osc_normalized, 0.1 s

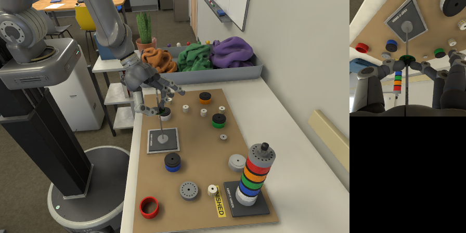R 499 -220 181, 40 -30 -87, 63 77 3, 10, tips 0 -19 158, 30 107 170, 0 15 160, -30 107 170. Base. Camera 520 -766 626, 4 75 -67, 99 -10 -5

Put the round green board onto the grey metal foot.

[0.000, 0.001, -0.076, 0.000, 0.000, 0.000, 1.00, 0.000, 0.000, 0.000, 0.000, 0.000, 0.000, 0.000, 0.007, 0.009, 0.000, 0.000, 0.000, 0.000, 0.000, 0.000]
